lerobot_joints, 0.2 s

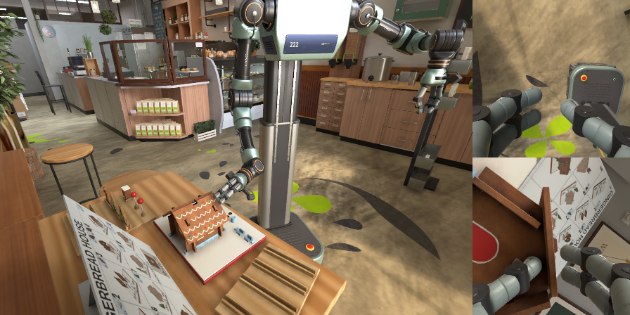R joints -12 5 60 64 57 -78, 407 -455 123, 67 -74 -3, 49 40 77, 18, tips 0 -18 146, 12 17 147, -12 17 147. L joints -13 71 128 67 -91 125, 350 381 332, 0 0 -100, -1 -100 0, 17, tips 0 18 146, 12 -17 147, -12 -17 146. Torso joints 891. Base. Camera 1005 -550 546, -88 24 -42, 27 96 -2
{"right_j1.pos": -11.7, "right_j2.pos": 4.9, "right_j3.pos": 60.0, "right_j4.pos": 63.9, "right_j5.pos": 56.7, "right_j6.pos": -78.1, "right_grip.pos": 14, "right_thumb_x.pos": 0.0, "right_thumb_y.pos": -18.0, "right_thumb_z.pos": 145.5, "right_index_x.pos": 11.5, "right_index_y.pos": 16.7, "right_index_z.pos": 146.6, "right_middle_x.pos": -11.5, "right_middle_y.pos": 16.7, "right_middle_z.pos": 146.7, "left_j1.pos": -13.0, "left_j2.pos": 71.4, "left_j3.pos": 127.9, "left_j4.pos": 67.5, "left_j5.pos": -90.7, "left_j6.pos": 125.3, "left_grip.pos": 14, "left_thumb_x.pos": 0.0, "left_thumb_y.pos": 17.7, "left_thumb_z.pos": 145.6, "left_index_x.pos": 11.5, "left_index_y.pos": -16.9, "left_index_z.pos": 146.6, "left_middle_x.pos": -11.5, "left_middle_y.pos": -16.9, "left_middle_z.pos": 146.3, "t1.pos": 891.4, "forward.pos": 0.0, "left.pos": 0.0, "turn_left.pos": 0.0}

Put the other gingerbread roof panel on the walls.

{"right_j1.pos": -14.4, "right_j2.pos": 3.3, "right_j3.pos": 62.6, "right_j4.pos": 62.8, "right_j5.pos": 57.6, "right_j6.pos": -78.5, "right_grip.pos": 31, "right_thumb_x.pos": 0.0, "right_thumb_y.pos": -32.0, "right_thumb_z.pos": 145.5, "right_index_x.pos": 11.5, "right_index_y.pos": 27.7, "right_index_z.pos": 146.6, "right_middle_x.pos": -11.5, "right_middle_y.pos": 27.7, "right_middle_z.pos": 146.7, "left_j1.pos": -13.4, "left_j2.pos": 72.1, "left_j3.pos": 128.0, "left_j4.pos": 67.8, "left_j5.pos": -89.9, "left_j6.pos": 125.5, "left_grip.pos": 14, "left_thumb_x.pos": 0.0, "left_thumb_y.pos": 18.7, "left_thumb_z.pos": 145.5, "left_index_x.pos": 11.5, "left_index_y.pos": -16.6, "left_index_z.pos": 146.5, "left_middle_x.pos": -11.5, "left_middle_y.pos": -17.0, "left_middle_z.pos": 146.3, "t1.pos": 891.3, "forward.pos": 0.1, "left.pos": -0.2, "turn_left.pos": 0.0}
